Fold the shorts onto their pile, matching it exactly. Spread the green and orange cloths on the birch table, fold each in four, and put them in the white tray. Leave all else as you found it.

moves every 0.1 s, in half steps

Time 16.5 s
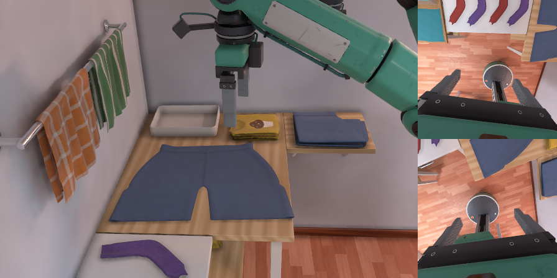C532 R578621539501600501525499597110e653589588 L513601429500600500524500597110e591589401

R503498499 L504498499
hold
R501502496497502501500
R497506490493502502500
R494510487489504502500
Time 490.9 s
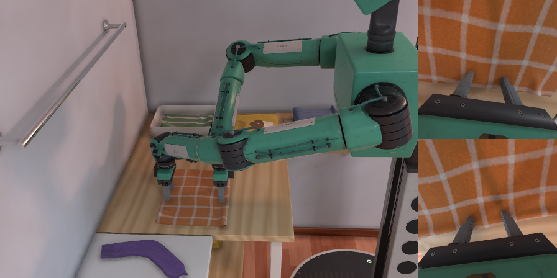C532 R503763573500600500509500600058e527658648 L455764578500600500490500401058e517677515

R502506501500500500497 L503506499500500500497
R502502501500502500509 L503504499500500500509
hold
R500502500500500500500
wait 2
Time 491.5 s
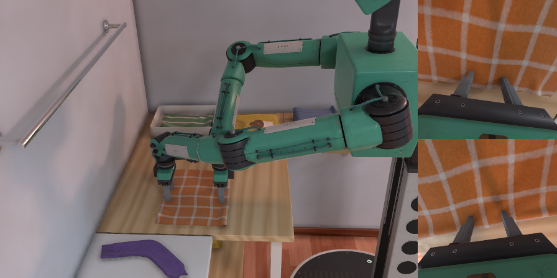C532 R503763573500600500510500600057e527659648 L454764578500600500490500401057e517677516

R502502501500500500490 L503504497500500500490
R502502501500500500490 L503506497500500500490
R500502500500500500490 L503506497500500500490
hold
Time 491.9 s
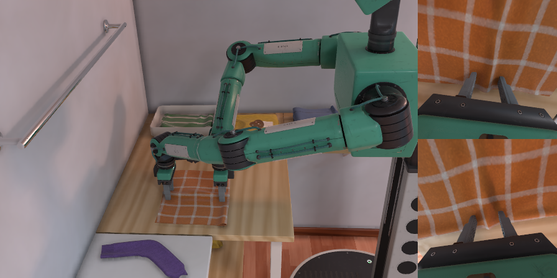C532 R503763573500600500510500600046e527659648 L454764578500600500490500401040e517677516

R500502500500500500493
hold
hold
hold
R502504501500500500490 L504506499501500498490
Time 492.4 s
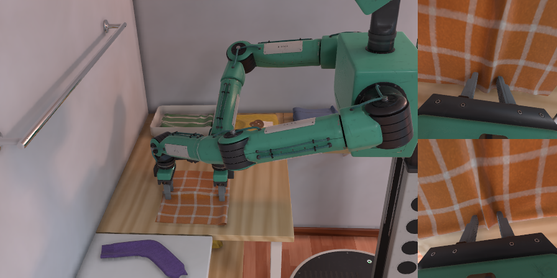C532 R503763573500600500509500600040e527659648 L454764578499600500490500401040e517677516

R502504501500500500490 L504506499501500498490
R502504501500500500503
L504506499500500500503
R502504501500500500490 L504506499500500500492
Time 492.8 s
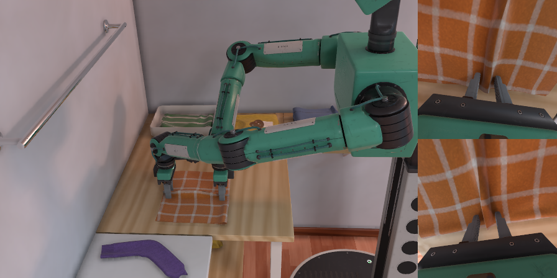C532 R503763573500600500509500600033e527659648 L454764578500600500490500401033e517677516

R502504501500500500490e498502493 L503506497500500500490
Re498502493 L503506497
hold
hold
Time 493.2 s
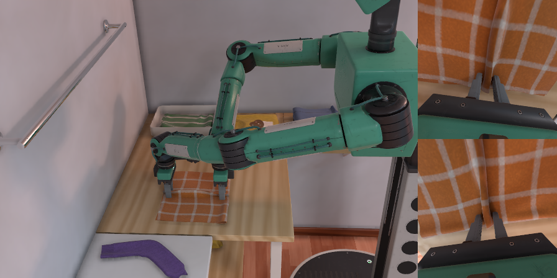C532 R503763573500600500509500600023e527658647 L454764578500600500490500401023e517677516

R502504501500500500490 L503506497501500498490
R502504501500500500490 L503506497501500498490
hold
L504506499500500500503
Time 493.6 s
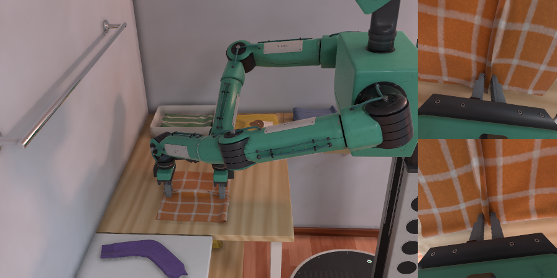C532 R503763573500600500509500600014e527658647 L454764578500600500490500401014e517677516

R501504503501500498494 L504508499500500500494
hold
R502506501
L503508497
hold
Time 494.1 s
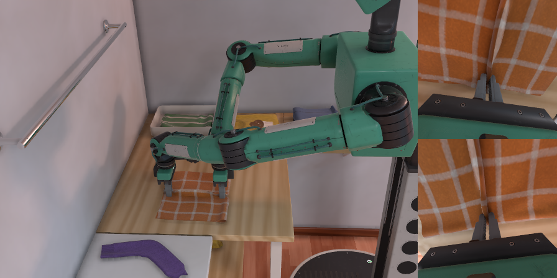C532 R503763573500600500509500600007e527658647 L454764578500600500490500401007e517677516

hold
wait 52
R502494501 L505496498
R502482501 L505484498
R502472501500500500495 L503472499500498500495
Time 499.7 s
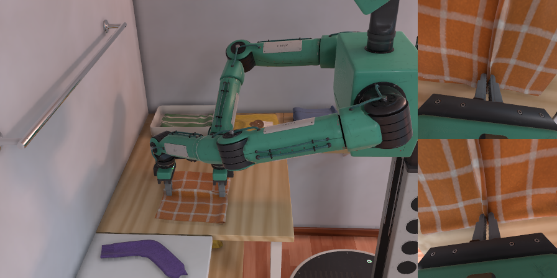C532 R503761573501600500509500600005e527658648 L455762578500600500490500401006e517676515

R503466499 L503466499
R503466497 L504466499
R503468499 L503468497
R502470501e501480504 L503470499
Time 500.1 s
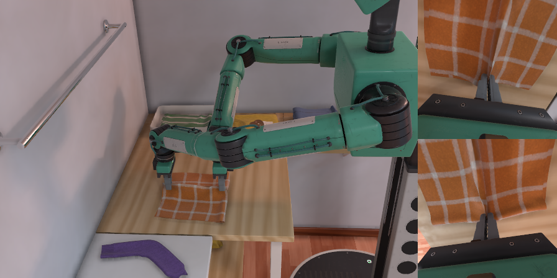C532 R503754573500600500509500600003e528654649 L455756578500600500491500400004e515673512

R502474501e499478502 L503472499
R502482501e498488499 L503480499e496488505
Re500502500
L502494501
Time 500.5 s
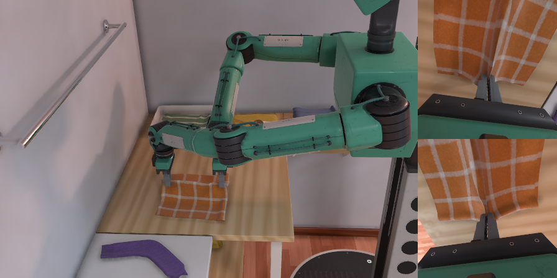C532 R503751573500600500509500600003e528650650 L455752578500600500491500400004e514670511

hold
hold
hold
R503480499 L503480499
R503462499 L503462499
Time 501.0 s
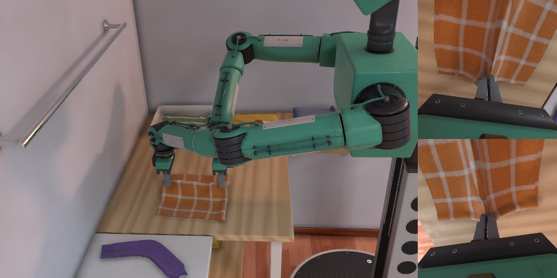C532 R503750573500600500509500600003e528650650 L455751578500600500491500400004e514669510

R503454499 L503454499
R503456499 L503456497
R501456498 L503454499
R503456499 L503454499
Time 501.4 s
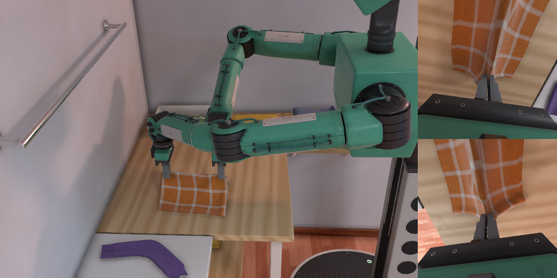C532 R503741573500600500509500600003e528645652 L455742578500600500491500400004e513665508

R503452499502500501500e503468503 L504452499502502501500
R502446501504500499500 L503446499504502501500
R503444499506500500500 L503444499504500499500
R503446499506500500500 L503446499505500498500e498472493
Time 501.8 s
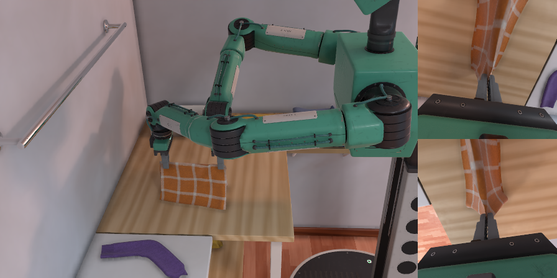C532 R503730573500600502509498600003e529637652 L455731578500600502490502401004e512659504

R503446499504500499500 L503446499504500499500
R508448503505500498500 L508448501504500499500
R533470514507500498500 L535468510507500498500
R561490524509500499500e509478512 L562490523509500499500
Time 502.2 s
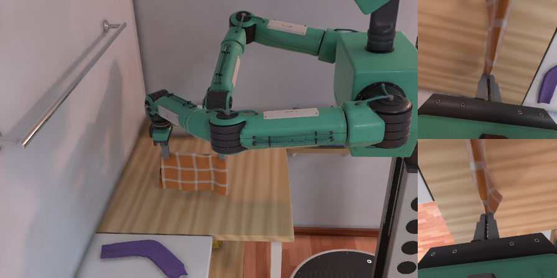C532 R505721574501600506509494599003e530632653 L457722579501600506490506401004e511654500

R578502531511500500500 L579500529511500500500
R580502531511500500500 L580500531511500500500
R580502531511500498500 L579502529511500498500e500508483
R578502531511500498500 L578504531510500497500e502502484
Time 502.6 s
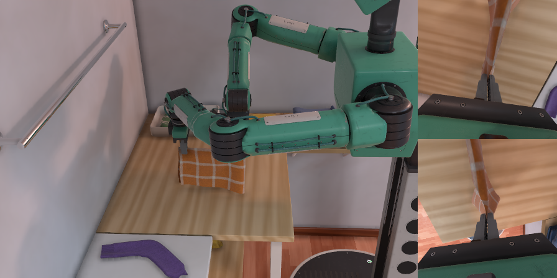C532 R522722581501599513509487599003e532627656 L473722586501599513490513401004e511655494

R576502530511500498500 L579502529510500497500
R578502531511500498500 L581502529511500498500
R578500531511500500500e503486503 L580500531511500500500
R579502529511500500500e501488498 L579502529509500499500
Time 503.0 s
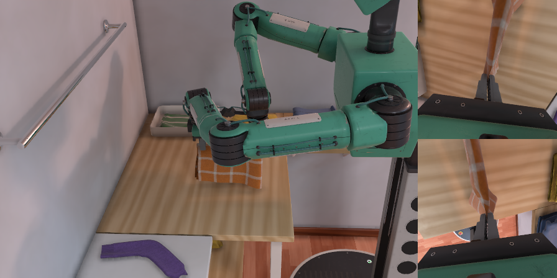C532 R538722587502598521509479597003e533625657 L490723592502598521491521403004e512656491

R579502529511500498500e498492493 L579502529511500498500
R580502531511500498500e498498493 L579502529511500498500
R578502531511500498500e496500492 L579502529511500500500
R578502531511500498500e494502487 L578502531511502500500
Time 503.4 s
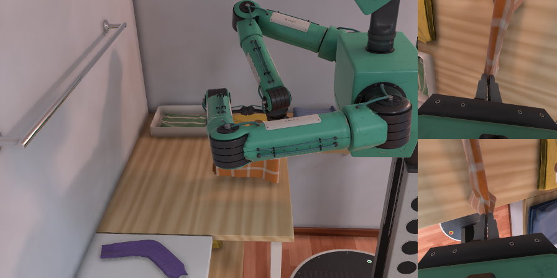C532 R554723594502596528509472596003e533624656 L506724599502596528491528404004e512658491

R578502531511500500500e492504482 L578500531511502498500
R575502527509500499500e492506482 L573500527510500497500
R548500515 L547500517
R517500506503502499500
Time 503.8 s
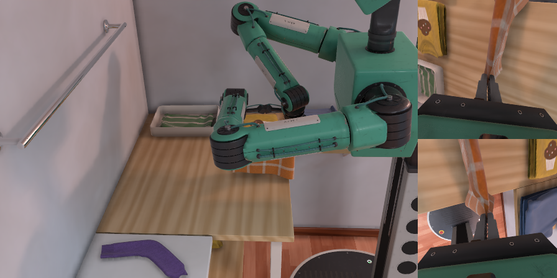C532 R568723599503594533509467594003e532624652 L520724604503594533491534406004e512661493

R502500501 L504498499
L501498498502500501500
hold
hold
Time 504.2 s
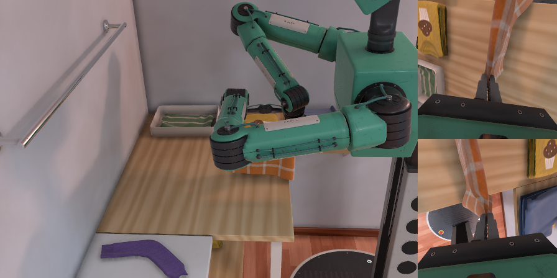C532 R568723600503594534509466594003e531625652 L520724604503594534491534406004e512661493

R503498499
hold
hold
hold
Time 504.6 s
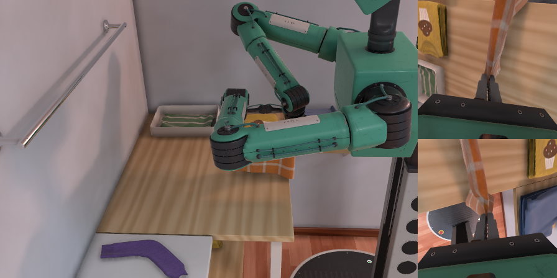C532 R568723600503594534509466594003e531624652 L520724604503594534491534406004e512661493

hold
hold
hold
hold
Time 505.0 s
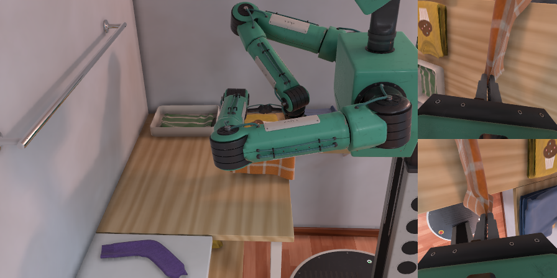C532 R568723600503594534509466594003e531624652 L520724604503594534491534406004e512661493

hold
hold
hold
hold
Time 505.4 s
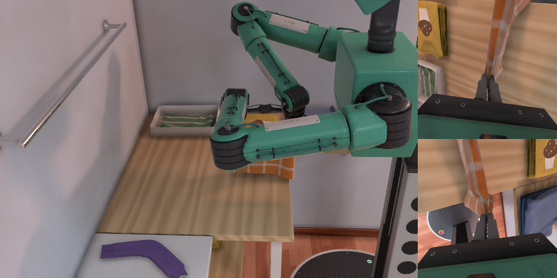C532 R568723600503594534509466594003e531624652 L520724604503594534491534406004e512661493

hold
hold
hold
hold
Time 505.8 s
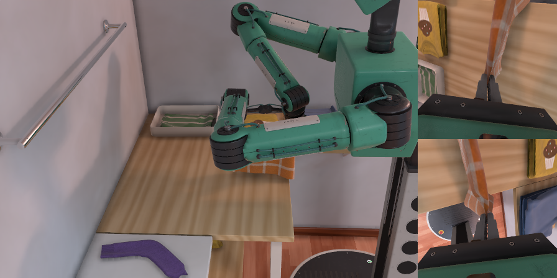C532 R568723600503594534509466594003e531624652 L520724604503594534491534406004e512661493

hold
hold
hold
hold
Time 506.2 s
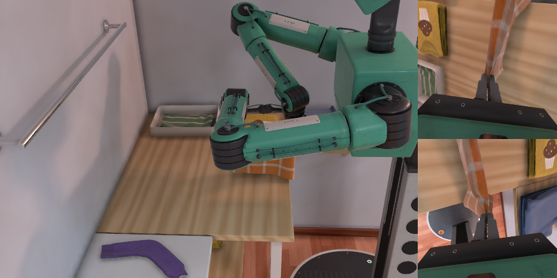C532 R568723600503594534509466594003e531624652 L520724604503594534491534406004e512661493

hold
hold
hold
hold
hold
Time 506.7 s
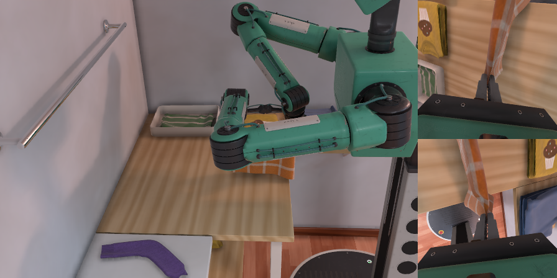C532 R568723600503594534509466594003e531624652 L520724604503594534491534406004e512661493

R509514493504500499500 L508514495504500499500
R514528486509500499500 L514526486507500498500
R510524472509498499500 L508524471509500499500
R502510460506500500500 L502510460508500501500
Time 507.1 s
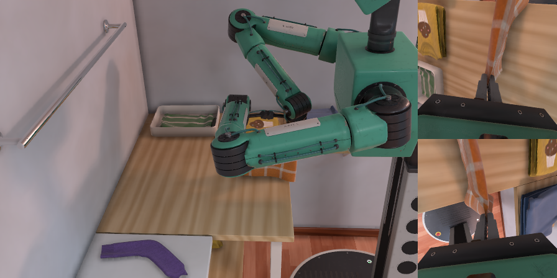C532 R570728597504592538509462592003e528629644 L521728601504593537491538408004e513664489

R499504455506500500500 L499506457506500500500
R499504457506500500500 L499504457506500500500
R499504457504500499500 L498504459507500498500
R498504459504500499500 L498504459
